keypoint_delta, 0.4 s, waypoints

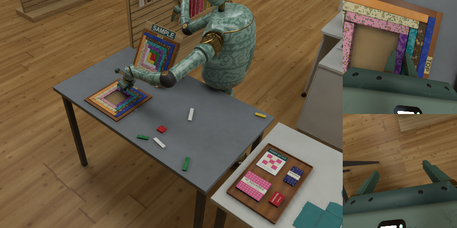R 51 1158 2436, -25 93 28, 69 -3 73, 110. L -302 1274 1638, -34 89 30, 66 0 76, 20. Base. Camera 1313, 0 67 74, 100 0 0

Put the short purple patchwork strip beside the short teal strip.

R500500500 L508508497487494500498494514 B500500500
